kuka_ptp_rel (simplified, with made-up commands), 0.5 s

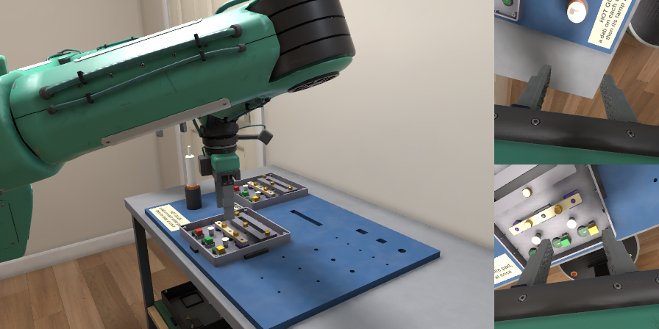R joints 107 26 -112 114 -81 71 -83, 486 -60 112, 0 0 -100, -23 -97 0, 59. L joints 100 58 -87 118 100 -97 -20, 497 270 221, 0 -1 -100, -99 -17 0, 60. Torso joints 577. Base. Camera 156 -785 438, 45 85 -28, 87 -48 -5

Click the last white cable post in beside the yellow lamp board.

R: PTP_REL {A1 3.13, A2 12.96, A3 -2.61, A4 3.78, A5 -0.08, A6 1.82, A7 -9.40}
R: GRIP(59.6)
L: PTP_REL {A1 -0.08, A2 0.08, A3 -0.04, A4 0.00, A5 -0.07, A6 0.08, A7 -0.09}
